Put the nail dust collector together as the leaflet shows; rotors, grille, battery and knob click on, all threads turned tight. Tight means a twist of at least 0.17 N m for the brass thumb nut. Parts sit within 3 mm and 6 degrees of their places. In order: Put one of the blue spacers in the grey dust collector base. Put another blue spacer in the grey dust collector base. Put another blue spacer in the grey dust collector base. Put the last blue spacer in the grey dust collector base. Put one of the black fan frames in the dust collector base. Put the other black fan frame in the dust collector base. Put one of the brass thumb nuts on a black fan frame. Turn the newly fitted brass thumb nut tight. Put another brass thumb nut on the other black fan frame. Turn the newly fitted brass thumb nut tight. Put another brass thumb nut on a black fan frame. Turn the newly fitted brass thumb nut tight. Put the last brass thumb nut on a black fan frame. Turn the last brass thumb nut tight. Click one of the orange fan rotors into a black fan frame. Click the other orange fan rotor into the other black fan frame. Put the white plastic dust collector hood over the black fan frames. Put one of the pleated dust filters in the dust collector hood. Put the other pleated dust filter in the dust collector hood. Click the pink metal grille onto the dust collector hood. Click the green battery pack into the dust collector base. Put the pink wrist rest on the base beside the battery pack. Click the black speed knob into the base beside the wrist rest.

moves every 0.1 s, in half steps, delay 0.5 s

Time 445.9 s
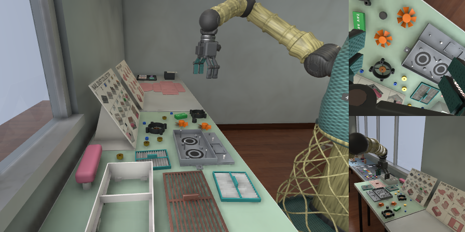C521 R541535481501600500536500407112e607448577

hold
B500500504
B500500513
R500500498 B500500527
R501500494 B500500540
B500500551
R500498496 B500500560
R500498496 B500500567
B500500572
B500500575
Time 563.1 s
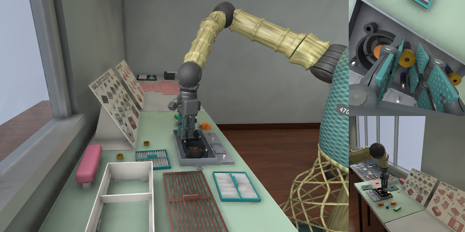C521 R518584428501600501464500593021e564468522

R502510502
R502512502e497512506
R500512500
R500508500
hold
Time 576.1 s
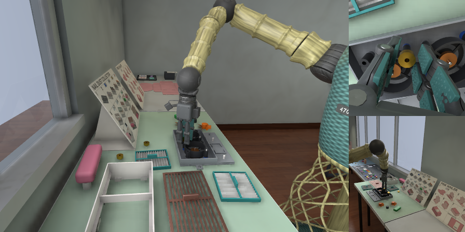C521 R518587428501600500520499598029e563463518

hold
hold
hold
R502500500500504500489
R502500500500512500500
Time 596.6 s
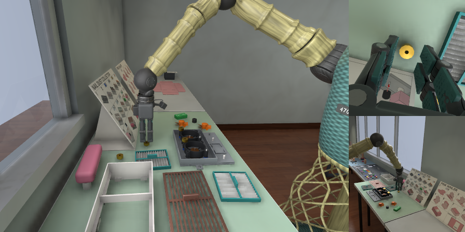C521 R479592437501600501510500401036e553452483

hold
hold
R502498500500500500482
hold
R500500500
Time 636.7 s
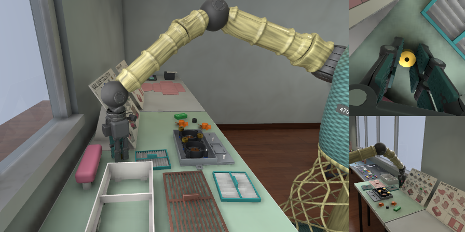C521 R457598411501600504558502419021e541473464

R568478504502438498500e520464547
R572484501500434498500
R572486501500432498500
R572488503500432496500
R572488503500432496500e518484551
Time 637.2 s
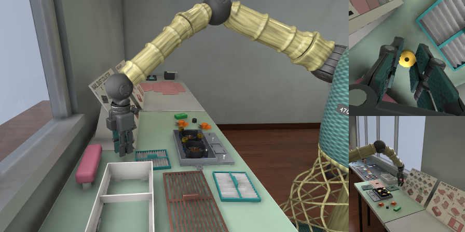C521 R464590411500600504576503435021e544465469

R574488505500432498500e518488553
R572488505500432498500
R572488501500432496500
R572488501500432496500
R572488503500434498500e518496547
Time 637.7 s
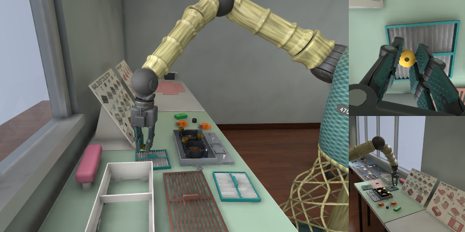C521 R484587411499600503600502493021e550458482

R574488503500434498500e516500548
R572488503500432496500
R573488499500432496500
R575490499500432496500e516502536
R572490503500432496500e513508538
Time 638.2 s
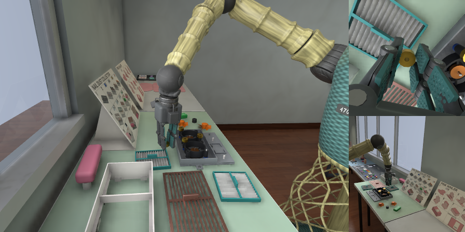C521 R504583412498600502584501555021e556454494

R572490505499434496500
R568496502499436496500
R563506500500442498500
R542520499500460498500e495514505
R520528500500482498500e490520501
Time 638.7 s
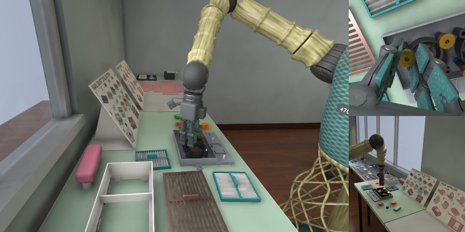C521 R522581412499600501539499592021e559453502

R506522501
R502508500
R500498500500500500500
hold
R500500498
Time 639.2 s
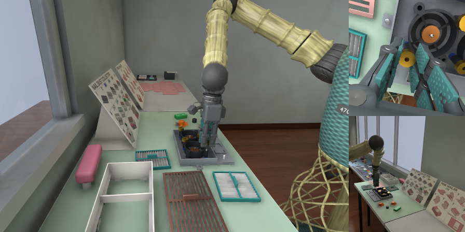C521 R537583413501600500491500600021e561456508

R500500498
R500504500
R500510502
R500514500
R500512500
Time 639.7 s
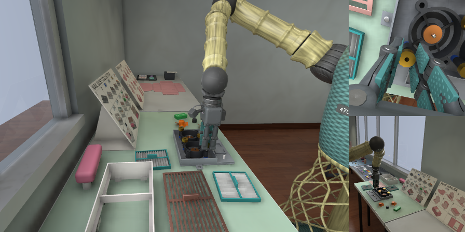C521 R538584413501600500490500600021e561457508

hold
hold
R500504498500542500500e499496494
R500504498500586500500
R500504498500602500500e503478478
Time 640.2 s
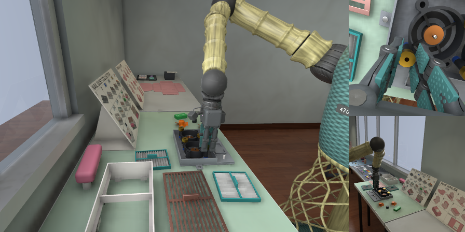C521 R538587413501600500491500600021e560457507

R500504498500604500500
R500504498500604500500e503474474
R500504498500604500500
R500502498500606500500e506470470
R500502498500608500500
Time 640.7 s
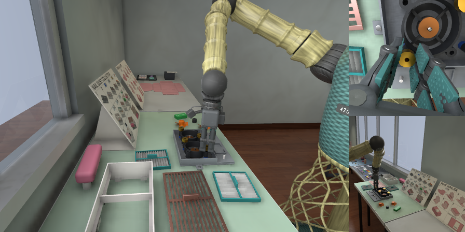C521 R538587413501600500540499592021e560454505

R500502498500608500500e507466461
R500502498502610500500
R500502498500610500500e510462451
R500502498500612500500
R500502498500614498500e514458437
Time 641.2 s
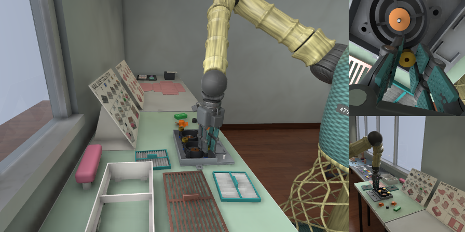C521 R538587413501600500598499518021e562446497

R500502498500614498500e515458431
R500502498502612500500e517458426
R502502496502612500500
R502502496500614500500
R502502496500614500500e523464412
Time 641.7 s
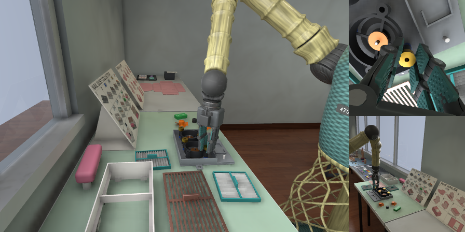C521 R538587413501600500565499424021e565435483

R502502496502612498500
R502502496500612498500
R502502496500614500500e524480418
R502502496502614500500
R502502496502598500500
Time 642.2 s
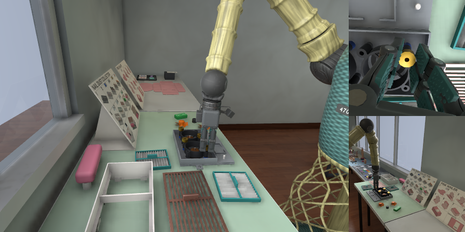C521 R538587413501600500464500407021e570424462

R502502496502556500500
R502500496500518500500
hold
hold
R502502496500496498510
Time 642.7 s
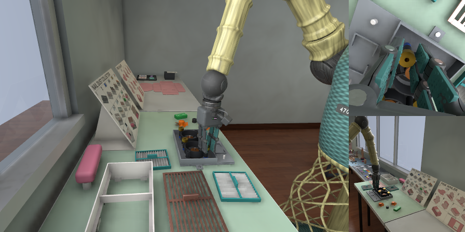C521 R537587413501600500402501482021e576418441

R502502498500486498507e492504519
R502500498498450500500
R500498500498412500500
R500500500500394500500e477516572
R500502500500390500500
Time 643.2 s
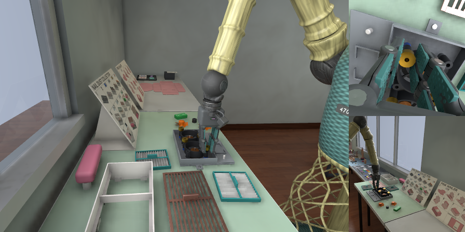C521 R537587413501600501400501490022e577418439

R500500500498390500500
R500500500498392500500
R500500500500392500500e474534581
R500500500500392500500
R500500500500392500500e478542580
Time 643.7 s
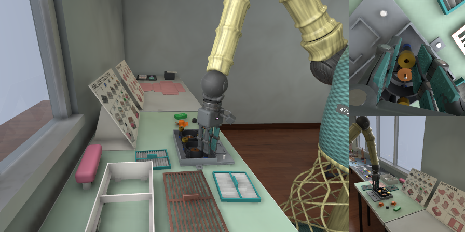C521 R538587413501600500428501431028e573420450

R500500500500392500500
R500500500500392500500e481546570
R500500498500392500500
R500500500498392500500e487544559
R500500500498392500500e487544555
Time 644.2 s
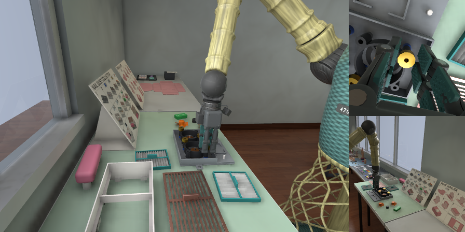C521 R538587413501600500533500406028e566431476

R500500500500394500500e488540547
R500502498500396500500
R500500498500396500500e494534533
R502500500500396500500
R500500500500396500500e494532532
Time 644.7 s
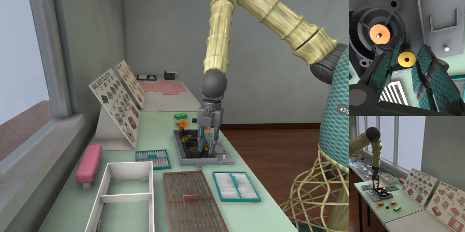C521 R538587413501600500598499479028e562443493

R500500498500396500500
R500500498498396500500e495528526
R500500498498396500500e497526528
R502500502500396500500e495528522
R500500500500396500500
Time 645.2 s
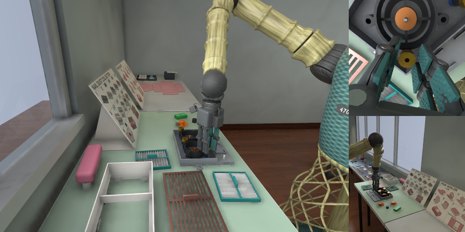C521 R538587413501600500571499570028e560452502

R500500498500398500500e498522518
R500500498500398500500
R500500500500416500500e498518514
R500500500500456500500
hold
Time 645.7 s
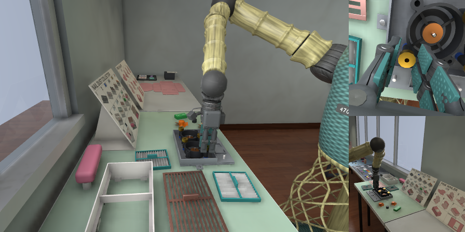C521 R538587413502600500481500598028e559459508

hold
R500500500500504500490
R500500500500514500500
R500498500500548500500
R500498498500584500500e501484488
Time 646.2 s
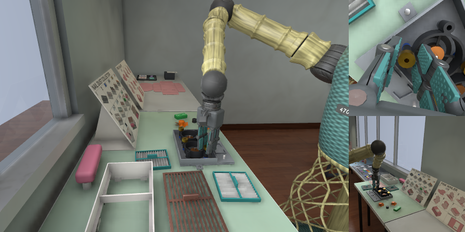C521 R538587413501600500430501571028e559463511

R500498498500600500500e506454467
R500498498500604500496
R500498498502604500500
R500498498500604500500
R500498498500604500500
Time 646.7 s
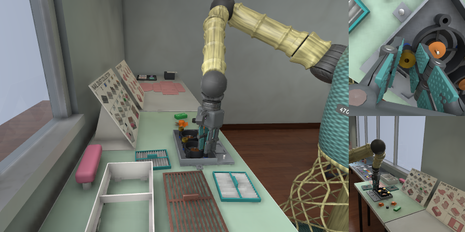C521 R538587413502600500459500591021e559461509

R500498498502604500500e507466463
R500498498502606500500
R500498498502608500500e510460455
R500498498502608500500
R500498498500608500500e513458447
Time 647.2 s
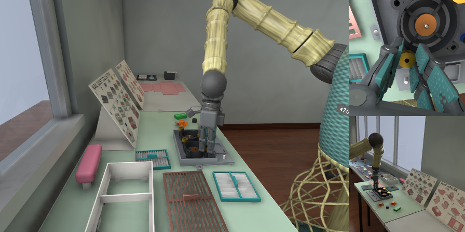C521 R538587413502600499544500590021e561451501

R500498498500608500500
R500498498502610498500e516458435
R500498496502610498500
R500498496502608500500e519458426
R502498498500608500500
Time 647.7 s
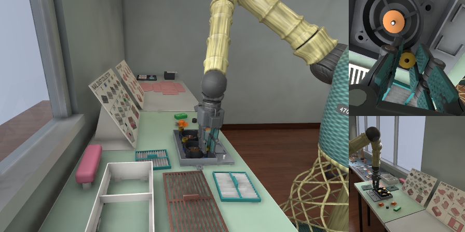C521 R538588413501600500600499500021e564438487

R502496496500610500500
R502496496502610500500
R502496496502608500500e524472422
R502496496502608500500
R502496496500608498500
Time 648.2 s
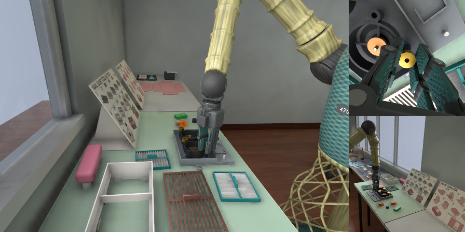C521 R538588413501600500551499414021e568427468

R502496496500610498500
R502496496502610500500
R502496496502608500500
R502496496502608500500e521494444
R502496496500580500500
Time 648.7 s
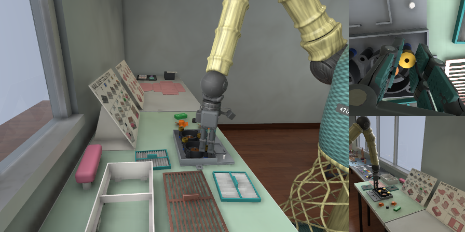C521 R537588413501600500453500412021e574420447

R502496496500536498500
hold
hold
R502496496500496500510
R502496496500486500507
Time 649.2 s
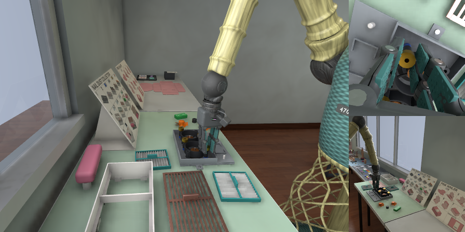C521 R537588413501600500401501487021e579418431

R502496496498448498500
R500500502498410498500
R500502504500394500500
R502500502500392500500
R502500498500392500500
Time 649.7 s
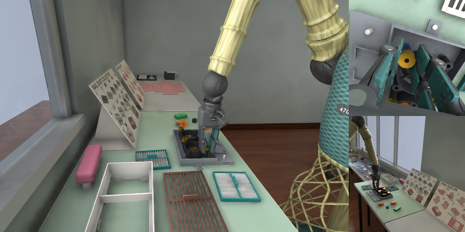C521 R538587413501600501401501487028e579418431

R500500500498392500500e475518575
R500500500498392500500
R498500500500392500500e476526582
R500500498500392500500
R500500500500390500500
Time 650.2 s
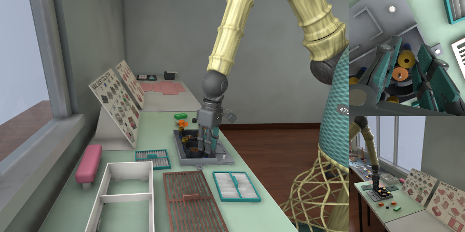C521 R538587413501600500452501412028e574419446

R500500502500392500500e476538582
R500500498500392500500
R500500498498392500500e481544576
R500500500498392500500
R500500500500392500500e484544565
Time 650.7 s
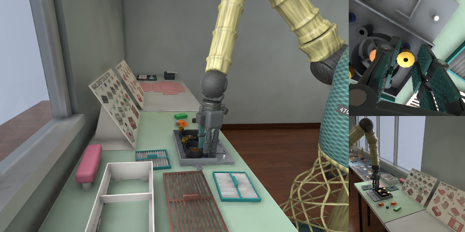C521 R538587413501600500551500414028e568427468

R500500498500392500500
R500500500500392500500e488542551
R500500500500392500500
R502500500498392500500e491538541
R500500498498396500500e491536539
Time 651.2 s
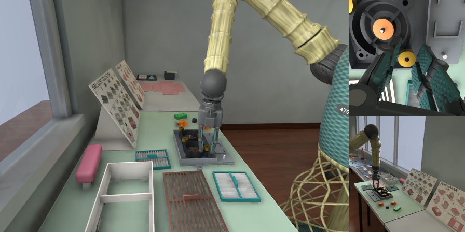C521 R538587413501600500600499500028e564439488

R500500500500398500500
R500500500500396500500e495530528
R502500498500396500500
R500500500500396500500e495530526
R500500500500396500500
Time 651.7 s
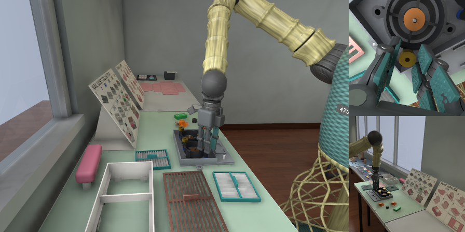C521 R538587413502600500553499585028e561449500

R500502500498398500500e497528522
R500500498498424500500
R500500500500464500500
hold
hold
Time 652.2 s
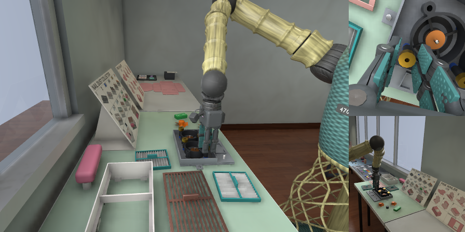C521 R538587413501600501459500591028e560457506

R502500500500502500490
R502500500500504500500
R500498498500514500500
R500498498500548500500e504464470
R500498498500584500500e508446453
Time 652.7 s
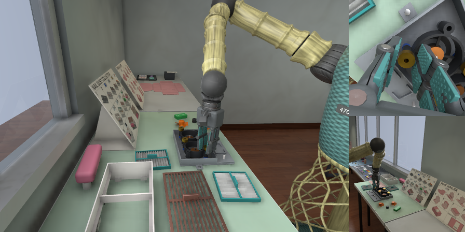C521 R538587413501600500430501571028e559459508

R500498498500600500496
R500498498500604500500
R500498498502606500500e506466465
R500498498502604500500
R500498498500604500500
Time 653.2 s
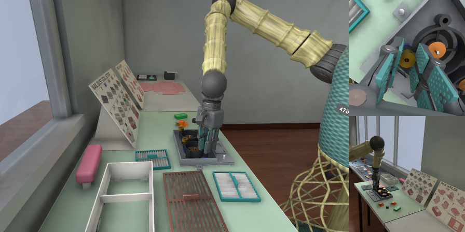C521 R538587413501600500459501591021e560452503

R500498498500608500500e512460453
R500498498502610500500
R500498498502608500500e513458443
R500498498502608500500
R500498498500608500500
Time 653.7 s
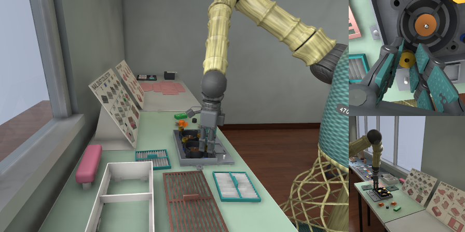C521 R538588413501600500553500585021e562443493

R500498496500608500500
R500496496502610498500
R500496496502610498500e522464422
R502496496502608500500
R502496496502608500500
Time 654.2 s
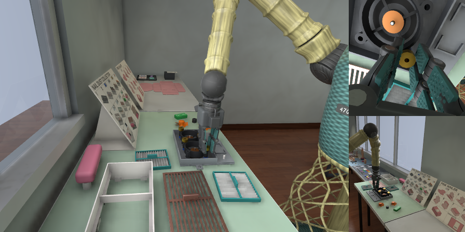C521 R538588413501600500600499498021e566431477

R502496496502610500500
R502496496502610500500e525480429
R502496496502608500500
R502496496502608500500
R502496496502610500500
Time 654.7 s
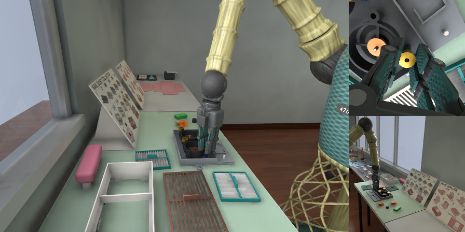C521 R538588413501600500550499413021e571422455

R502496496502606498500
R502496496500602498500e516496454
R502496496500602498500
R502496496502604498500e518498450
R502496496502584500500
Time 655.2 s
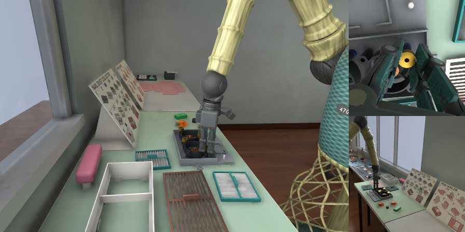C521 R537588413501600500451500413021e577418436

R502496496500540500500
hold
hold
R502496496500496500510
R502496496500486500508
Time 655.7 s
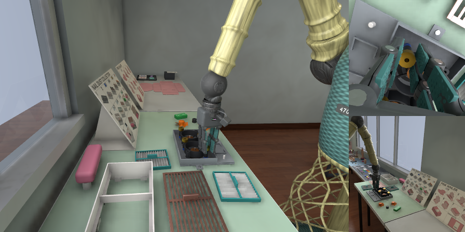C521 R537588413501600500401501486021e581418423

R502496496498448498500
R502498500498410498500
R500502502498394500500
R500500500500392500500
R500498500500392500500
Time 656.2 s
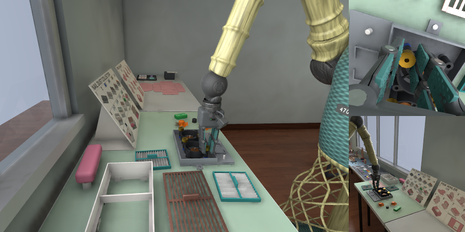C521 R537587413501600501401501487031e581418423

R500500500500392500500e478508568
R500502502498392500500
R500500500498392500500
R502498498500392500500
R500498498500392500500
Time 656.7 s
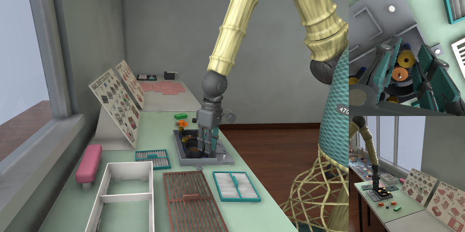C521 R538587413501600500444501417029e578418434

R500500500500392500500e476528582
R500502502498392500500
R500500502498392500500
R500500498500392500500
R500500498500392502500e479542574
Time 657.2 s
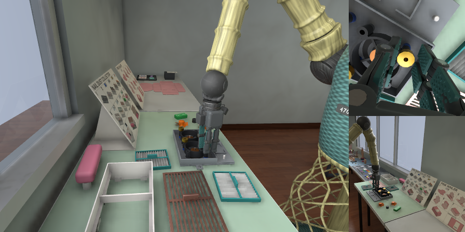C521 R538587413501600500551500414029e571422457

R500500498500392500500
R500500502500392500500
R500500502498392500500e486544561
R500500498498392500500e486546561
R500500498500392500500
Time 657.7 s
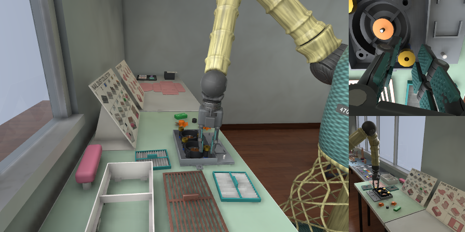C521 R538587413501600500600499500029e565433479

R500500498500394500500e491538541
R502500500500396500500
R502500502500396500500e493534537
R500500498500396500500
R498500498500396500500e493532525
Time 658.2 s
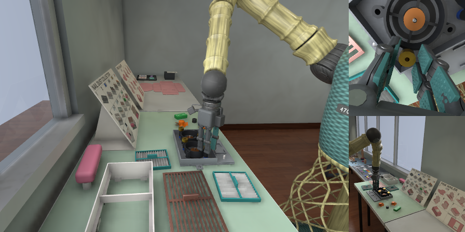C521 R538587413501600500560499580029e562442492

R500500498498396500500
R500500500498428500500
R502500500500470500500
hold
hold
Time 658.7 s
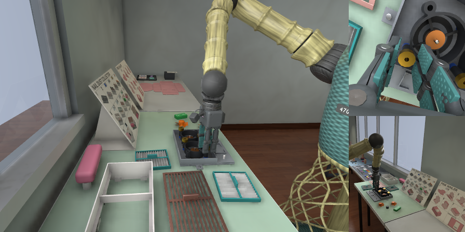C521 R538587413501600500467500594029e560451502

R500500500500504500489
R500500500500512500500
R500500500500546500500e501494494
R500500498500584500500
R500500498500602500500e505474476
